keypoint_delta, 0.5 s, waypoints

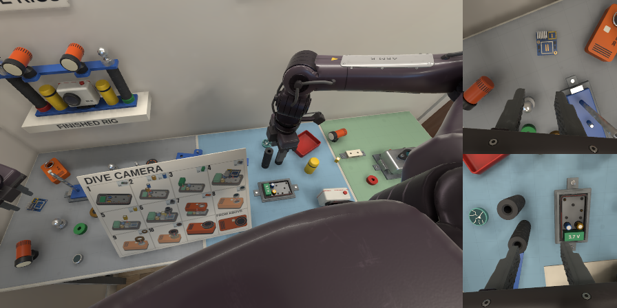R 150 558 371, 1 100 0, 18 0 -98, 50. L -604 573 210, -21 98 6, 30 1 95, 36. Base. Camera 717, 0 84 54, 100 0 0

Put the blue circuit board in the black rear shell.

R500500500501501500501501500 L433600525444484502460484498 B500500500
